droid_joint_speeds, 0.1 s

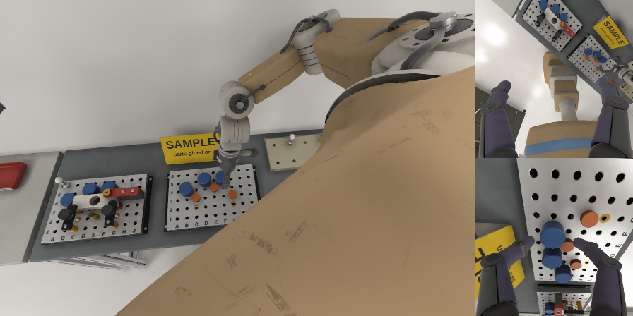R joints 56 46 -98 106 -53 -31 1, 298 -259 72, 10 11 -99, -73 68 0, 57, tips 0 -37 146, 0 37 146. L joints 147 -9 -136 75 -49 68 -94, 403 77 527, 0 0 -100, 0 -100 0, 126, tips 0 75 146, 0 -74 147. Torso joints 670. Base. Head -49 60. Camera 60 -52 723, 33 -37 -87, -75 -66 0

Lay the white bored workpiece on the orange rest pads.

[-0.26, 0.48, -0.13, 0.72, 0.04, -0.40, 0.04, 0.54, 0.000, 0.000, 0.000, 0.000, 0.000, 0.000, 0.00, 0.00, 0.00, 0.00, 0.00, 0.00, 0.00, 0.00, 0.000, 0.000, 0.000, 0.000, 0.000, 0.000, 0.000, 0.000, 0.000, 0.00, 0.00, 0.00]
